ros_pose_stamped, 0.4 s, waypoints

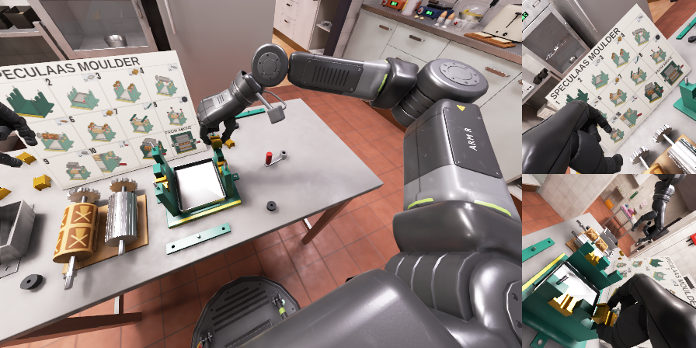R 497 -80 944, 21 12 -97, 3 99 13, 11, tips 16 28 124, 15 63 125, 7 45 63, -10 43 56, -22 41 51. L 514 261 1013, 0 0 -100, -98 19 0, 22, tips 15 -21 124, 15 -73 125, 7 -43 74, -10 -40 66, -22 -39 59. Base. Camera 140 -33 1265, 53 -29 -80, -40 -91 6
right_pose: {position: {x: 0.4971, y: -0.0804, z: 0.9442}, orientation: {x: 0.023, y: 0.992, z: 0.063, w: 0.104}}
right_gripper: {position: 0.0107}
right_thumb: {thumb_x: 0.0156, thumb_y: 0.0281, thumb_z: 0.1244}
right_index: {index_x: 0.0152, index_y: 0.0627, index_z: 0.1255}
right_middle: {middle_x: 0.0070, middle_y: 0.0449, middle_z: 0.0630}
right_ring: {ring_x: -0.0100, ring_y: 0.0428, ring_z: 0.0563}
right_little: {little_x: -0.0219, little_y: 0.0414, little_z: 0.0510}
left_pose: {position: {x: 0.5143, y: 0.2609, z: 1.0134}, orientation: {x: 0.637, y: -0.771, z: -0.001, w: 0.000}}
left_gripper: {position: 0.0221}
left_thumb: {thumb_x: 0.0147, thumb_y: -0.0209, thumb_z: 0.1244}
left_index: {index_x: 0.0155, index_y: -0.0727, index_z: 0.1252}
left_middle: {middle_x: 0.0065, middle_y: -0.0433, middle_z: 0.0739}
left_ring: {ring_x: -0.0099, ring_y: -0.0403, ring_z: 0.0659}
left_little: {little_x: -0.0215, little_y: -0.0389, little_z: 0.0595}
base: {forward: 0.0000, left: 0.0000, turn_left: 0.000}

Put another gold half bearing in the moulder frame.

right_pose: {position: {x: 0.4952, y: -0.0795, z: 0.9362}, orientation: {x: 0.017, y: 0.990, z: 0.023, w: 0.138}}
right_gripper: {position: 0.0000}
right_thumb: {thumb_x: 0.0161, thumb_y: 0.0432, thumb_z: 0.1204}
right_index: {index_x: 0.0173, index_y: 0.0482, index_z: 0.1208}
right_middle: {middle_x: 0.0069, middle_y: 0.0449, middle_z: 0.0635}
right_ring: {ring_x: -0.0102, ring_y: 0.0426, ring_z: 0.0564}
right_little: {little_x: -0.0213, little_y: 0.0416, little_z: 0.0516}
left_pose: {position: {x: 0.5142, y: 0.2611, z: 1.0125}, orientation: {x: 0.637, y: -0.771, z: -0.001, w: 0.000}}
left_thumb: {thumb_x: 0.0146, thumb_y: -0.0210, thumb_z: 0.1244}
left_index: {index_x: 0.0155, index_y: -0.0730, index_z: 0.1252}
left_middle: {middle_x: 0.0065, middle_y: -0.0434, middle_z: 0.0740}
left_ring: {ring_x: -0.0099, ring_y: -0.0403, ring_z: 0.0654}
left_little: {little_x: -0.0213, little_y: -0.0390, little_z: 0.0595}
base: {forward: 0.0006, left: 0.0001, turn_left: 0.000}
